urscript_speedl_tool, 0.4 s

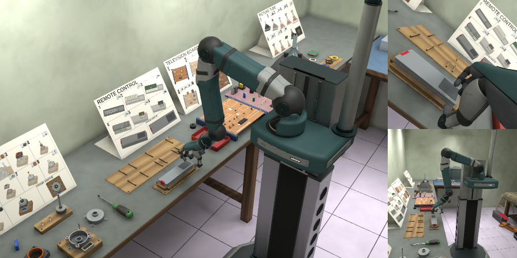R -10 1319 1625, -6 100 -6, -78 -1 63, 30, tips 16 15 109, 16 76 108, 6 43 74. Base. Camera 1369, 0 57 82, 100 -1 0

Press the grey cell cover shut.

speedl(in_tool([-0.002, 0.067, 0.020, -0.07, 0.00, 0.01]), a=5)
rq_move(186)
set_thumb([0.001, 0.006, -0.003])
set_index([0.001, -0.002, -0.001])
set_middle([0.000, 0.000, 0.000])
set_base([0.000, 0.000, 0.000])
